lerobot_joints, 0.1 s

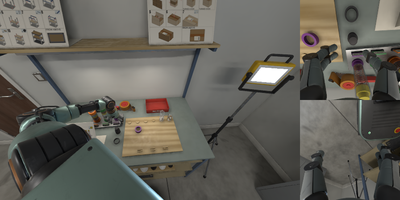R joints -25 3 45 1 -12 -87, 74 -278 625, 14 -4 -99, 5 100 -4, 126, tips 0 -75 146, 12 74 147, -12 74 147. L joints -23 69 94 67 -68 -51, 344 545 984, 1 0 -100, -56 83 0, 62, tips 0 40 145, 12 -39 146, -12 -39 147. Torso joints 915. Base. Head 35 43. Camera 118 49 1682, 60 42 -69, 57 -82 0
{"right_j1.pos": -25.3, "right_j2.pos": 3.1, "right_j3.pos": 45.4, "right_j4.pos": 1.1, "right_j5.pos": -12.1, "right_j6.pos": -87.0, "right_grip.pos": 100, "right_thumb_x.pos": 0.0, "right_thumb_y.pos": -74.9, "right_thumb_z.pos": 145.6, "right_index_x.pos": 11.5, "right_index_y.pos": 73.7, "right_index_z.pos": 146.7, "right_middle_x.pos": -11.5, "right_middle_y.pos": 73.7, "right_middle_z.pos": 146.7, "left_j1.pos": -23.2, "left_j2.pos": 68.7, "left_j3.pos": 94.3, "left_j4.pos": 66.7, "left_j5.pos": -68.1, "left_j6.pos": -51.4, "left_grip.pos": 49, "left_thumb_x.pos": 0.0, "left_thumb_y.pos": 39.9, "left_thumb_z.pos": 145.2, "left_index_x.pos": 11.5, "left_index_y.pos": -38.8, "left_index_z.pos": 146.3, "left_middle_x.pos": -11.5, "left_middle_y.pos": -39.2, "left_middle_z.pos": 146.7, "t1.pos": 915.4, "forward.pos": 0.0, "left.pos": 0.0, "turn_left.pos": 0.0, "pan.pos": 35.1, "tilt.pos": 43.3}

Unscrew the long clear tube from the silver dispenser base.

{"right_j1.pos": -25.3, "right_j2.pos": 3.1, "right_j3.pos": 45.4, "right_j4.pos": 1.1, "right_j5.pos": -12.1, "right_j6.pos": -87.0, "right_grip.pos": 100, "right_thumb_x.pos": 0.0, "right_thumb_y.pos": -74.9, "right_thumb_z.pos": 145.6, "right_index_x.pos": 11.5, "right_index_y.pos": 73.6, "right_index_z.pos": 146.8, "right_middle_x.pos": -11.5, "right_middle_y.pos": 73.6, "right_middle_z.pos": 146.8, "left_j1.pos": -18.6, "left_j2.pos": 71.7, "left_j3.pos": 94.7, "left_j4.pos": 70.1, "left_j5.pos": -72.6, "left_j6.pos": -71.9, "left_grip.pos": 50, "left_thumb_x.pos": 0.0, "left_thumb_y.pos": 39.9, "left_thumb_z.pos": 145.2, "left_index_x.pos": 11.5, "left_index_y.pos": -39.0, "left_index_z.pos": 146.1, "left_middle_x.pos": -11.5, "left_middle_y.pos": -39.8, "left_middle_z.pos": 146.7, "t1.pos": 915.3, "forward.pos": 0.0, "left.pos": 0.0, "turn_left.pos": 0.0, "pan.pos": 35.0, "tilt.pos": 43.3}
